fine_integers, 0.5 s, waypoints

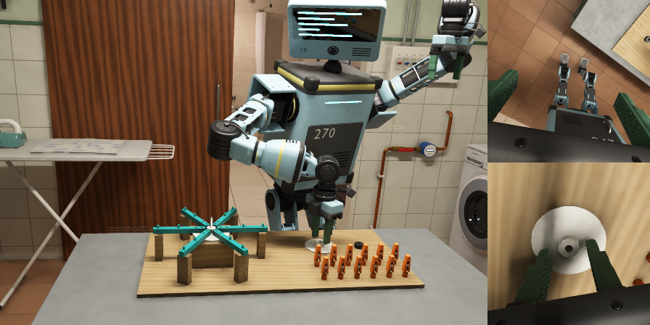R 412 -293 906, 0 0 -100, 100 5 0, 40. L 404 154 1373, 0 0 -100, 0 -100 0, 110. Base. Camera 1293 -1052 1445, -84 47 -27, 47 88 4
41190,-29274,90633,21653,22758,80,3973,40402,15378,137317,31397,39,12,11000,0,0,0

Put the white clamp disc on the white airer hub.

41230,-29208,88925,21644,22757,92,3973,40403,15382,137323,31388,40,258,11000,-5,4,-1
